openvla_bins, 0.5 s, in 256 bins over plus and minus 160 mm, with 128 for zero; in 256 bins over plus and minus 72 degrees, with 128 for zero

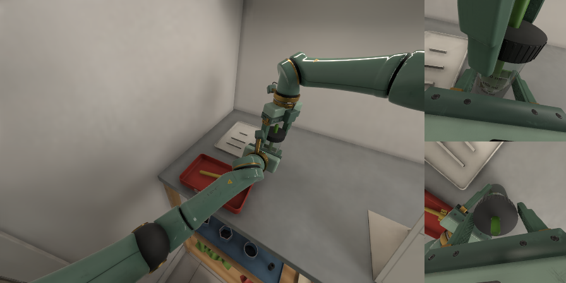R 213 -21 540, 0 77 64, 91 -26 32, 81. L 215 28 586, 58 -24 78, 79 39 -47, 61. Base. Camera 450, 0 -77 -64

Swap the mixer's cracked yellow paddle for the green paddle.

128 128 128 129 56 69 188 128 128 128 128 128 128 118 128 128 128
